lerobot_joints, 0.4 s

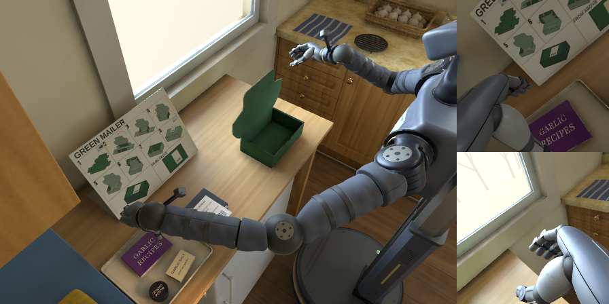R joints 31 39 -26 124 6 -87 115, 600 -248 1151, 72 39 -58, 47 -88 0, 60, tips 15 9 125, 21 84 126, 4 84 126, -13 85 122, -27 87 109. L joints 64 62 -52 42 92 -59 -36, 607 623 1039, 0 0 -100, -99 11 0, 96, tips 15 15 122, 21 -108 123, 3 -109 124, -13 -109 121, -27 -104 102. Torso joints 799. Base. Camera 114 882 1957, 38 -53 -76, -81 -58 0
{"right_j1.pos": 31.3, "right_j2.pos": 39.0, "right_j3.pos": -25.7, "right_j4.pos": 124.1, "right_j5.pos": 6.2, "right_j6.pos": -86.9, "right_j7.pos": 115.1, "right_grip.pos": 62, "right_thumb_x.pos": 14.7, "right_thumb_y.pos": 9.4, "right_thumb_z.pos": 124.5, "right_index_x.pos": 21.0, "right_index_y.pos": 83.9, "right_index_z.pos": 125.7, "right_middle_x.pos": 4.1, "right_middle_y.pos": 84.3, "right_middle_z.pos": 125.6, "right_ring_x.pos": -12.5, "right_ring_y.pos": 84.5, "right_ring_z.pos": 122.0, "right_little_x.pos": -27.2, "right_little_y.pos": 87.2, "right_little_z.pos": 109.5, "left_j1.pos": 64.2, "left_j2.pos": 62.0, "left_j3.pos": -52.5, "left_j4.pos": 42.5, "left_j5.pos": 92.2, "left_j6.pos": -59.3, "left_j7.pos": -35.5, "left_grip.pos": 100, "left_thumb_x.pos": 15.3, "left_thumb_y.pos": 14.6, "left_thumb_z.pos": 122.1, "left_index_x.pos": 21.0, "left_index_y.pos": -107.6, "left_index_z.pos": 123.2, "left_middle_x.pos": 3.5, "left_middle_y.pos": -108.5, "left_middle_z.pos": 124.4, "left_ring_x.pos": -12.6, "left_ring_y.pos": -109.1, "left_ring_z.pos": 120.8, "left_little_x.pos": -27.4, "left_little_y.pos": -104.1, "left_little_z.pos": 102.3, "t1.pos": 799.1, "forward.pos": 0.0, "left.pos": 0.0, "turn_left.pos": 0.0}

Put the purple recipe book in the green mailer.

{"right_j1.pos": 31.3, "right_j2.pos": 39.0, "right_j3.pos": -25.8, "right_j4.pos": 124.0, "right_j5.pos": 6.2, "right_j6.pos": -86.8, "right_j7.pos": 115.1, "right_grip.pos": 63, "right_thumb_x.pos": 14.8, "right_thumb_y.pos": 9.1, "right_thumb_z.pos": 124.5, "right_index_x.pos": 21.0, "right_index_y.pos": 84.0, "right_index_z.pos": 125.7, "right_middle_x.pos": 4.1, "right_middle_y.pos": 84.4, "right_middle_z.pos": 125.6, "right_ring_x.pos": -12.5, "right_ring_y.pos": 84.7, "right_ring_z.pos": 122.0, "right_little_x.pos": -27.2, "right_little_y.pos": 87.2, "right_little_z.pos": 109.5, "left_j1.pos": 67.9, "left_j2.pos": 58.2, "left_j3.pos": -52.2, "left_j4.pos": 32.8, "left_j5.pos": 90.4, "left_j6.pos": -60.0, "left_j7.pos": -39.3, "left_grip.pos": 100, "left_thumb_x.pos": 15.4, "left_thumb_y.pos": 14.1, "left_thumb_z.pos": 122.0, "left_index_x.pos": 20.9, "left_index_y.pos": -107.6, "left_index_z.pos": 123.0, "left_middle_x.pos": 3.5, "left_middle_y.pos": -108.1, "left_middle_z.pos": 124.2, "left_ring_x.pos": -12.6, "left_ring_y.pos": -109.3, "left_ring_z.pos": 120.7, "left_little_x.pos": -28.1, "left_little_y.pos": -106.5, "left_little_z.pos": 100.6, "t1.pos": 799.1, "forward.pos": 0.0, "left.pos": 0.0, "turn_left.pos": 0.0}
